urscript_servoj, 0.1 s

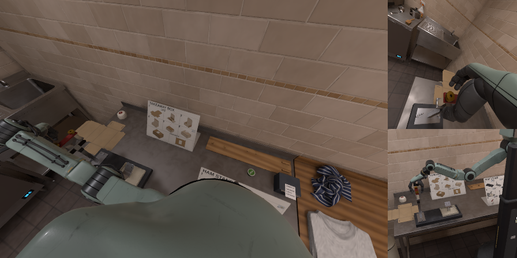R joints -90 54 64 -15 -81 20, 111 801 351, 2 4 -100, 38 92 5, 60, tips 19 17 148, 31 96 150, 8 96 150, -14 48 79. Torso joints 791. Base. Head 24 53. Camera 98 31 913, 55 24 -80, 41 -91 0
servoj([-1.5748, 0.9421, 1.1185, -0.2561, -1.4119, 0.3538])
rq_move(122)
set_thumb([0.019, 0.017, 0.148])
set_index([0.031, 0.096, 0.150])
set_middle([0.008, 0.096, 0.150])
set_ring([-0.014, 0.048, 0.079])
set_torso([0.791])
set_base([0.000, 0.000, 0.0000])
set_head([0.4184, 0.9251])

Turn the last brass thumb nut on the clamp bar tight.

servoj([-1.5749, 0.9441, 1.1186, -0.2560, -1.4138, 0.3532])
rq_move(121)
set_thumb([0.020, 0.017, 0.148])
set_middle([0.008, 0.095, 0.150])
set_ring([-0.014, 0.048, 0.080])
set_base([0.000, 0.000, -0.0002])
